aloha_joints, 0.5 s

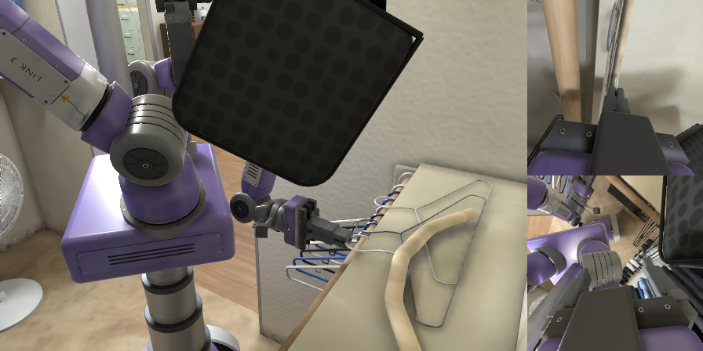R joints 11 -49 15 123 -9 105 -3, 94 -231 1335, 0 0 -100, 0 -100 0, 94. L joints -44 85 -5 123 -4 -103 79, 352 -213 986, 67 -75 -1, 0 -1 100, 4. Torso joints 330. Camera 85 -827 1458, 17 88 -45, 98 -21 -4
[-0.767, 1.476, -0.088, 2.154, -0.074, -1.799, 1.385, 0.04, 0.188, -0.853, 0.255, 2.142, -0.164, 1.827, -0.060, 1.00, 0.330]

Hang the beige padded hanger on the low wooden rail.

[-0.788, 1.138, -0.378, 2.323, -0.517, -1.563, 1.490, 0.00, 0.189, -0.853, 0.257, 2.142, -0.163, 1.827, -0.059, 1.00, 0.330]
